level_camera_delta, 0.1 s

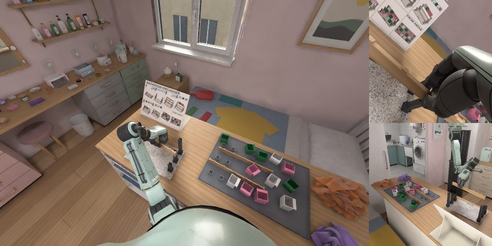R -134 677 476, 17 98 -6, 55 -4 84, 2, tips 19 45 148, 30 67 150, 8 66 149, -14 52 67. Base. Camera 904, 0 73 69, 100 0 0

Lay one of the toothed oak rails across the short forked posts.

R470535486500492501498t500521491i498488496m499489494r500500500
